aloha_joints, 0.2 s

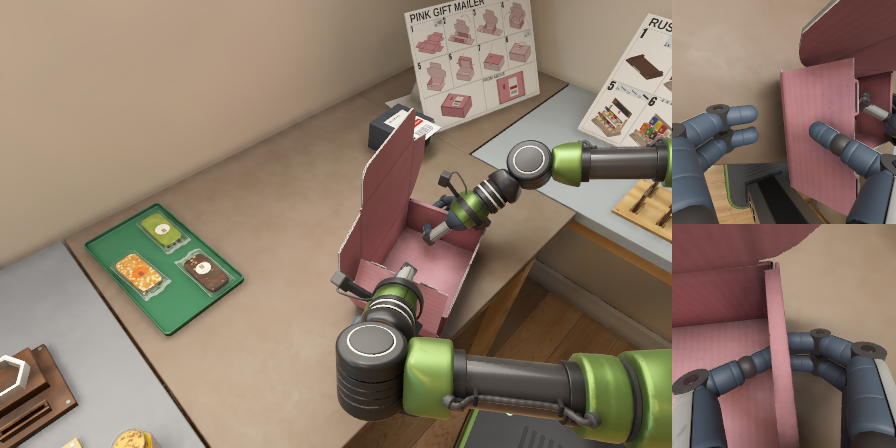R joints -11 -13 86 52 -41 53, 484 -103 19, 65 -2 -76, 2 -100 5, 4, tips 0 -12 126, 12 9 129, -12 8 129. L joints 22 -7 91 68 -97 57, 452 178 101, 35 -45 -82, -13 -89 44, 46, tips 0 32 130, 12 -31 131, -12 -31 131. Torso joints 783. Base. Camera 302 547 692, 36 -59 -72, -85 -53 1
[0.379, -0.130, 1.593, 1.194, -1.697, 1.001, 0.36, 0.000, 0.032, 0.130, 0.012, -0.031, 0.131, -0.012, -0.031, 0.131, -0.197, -0.233, 1.499, 0.903, -0.719, 0.931, 0.03, 0.000, -0.012, 0.126, 0.012, 0.009, 0.129, -0.012, 0.008, 0.129, 0.783, 0.000, 0.000, 0.000]

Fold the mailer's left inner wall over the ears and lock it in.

[0.241, -0.157, 1.581, 1.227, -1.539, 0.961, 0.37, 0.000, 0.032, 0.130, 0.012, -0.031, 0.131, -0.012, -0.031, 0.131, -0.201, -0.236, 1.484, 0.931, -0.691, 0.891, 0.00, 0.000, -0.002, 0.120, 0.012, -0.001, 0.123, -0.012, -0.002, 0.124, 0.783, 0.000, 0.000, 0.000]
